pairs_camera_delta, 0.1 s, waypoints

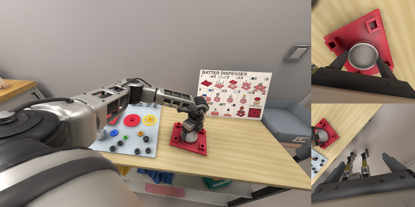R 338 119 174, 0 78 63, 78 40 -49, 110. L 187 170 574, 0 78 63, 83 -35 44, 83. Base. Head 39 39. Camera 532, 0 -78 -63

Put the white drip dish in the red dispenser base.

R: position x=+0 y=+1 z=+0 | L: position x=+0 y=+2 z=+1 rotation rx=+0.0 ry=-0.2 rz=-0.2 grip=+14 | base forward=+0 left=+0 turn_left=+0.0 | head pan=-0.2 tilt=+0.0
